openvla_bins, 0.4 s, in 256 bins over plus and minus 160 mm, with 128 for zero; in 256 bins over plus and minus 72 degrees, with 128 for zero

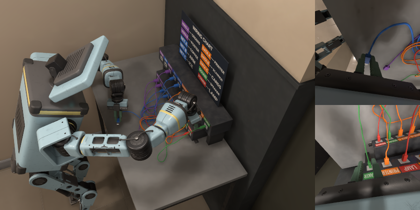R 187 98 1532, 26 58 78, -36 -69 63, 25. L -223 81 1728, -2 89 46, 100 3 -3, 15. Base. Camera 1388, 1 -68 -74

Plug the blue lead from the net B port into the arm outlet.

128 128 128 128 128 128 58 130 71 142 129 94 91 0 128 128 128
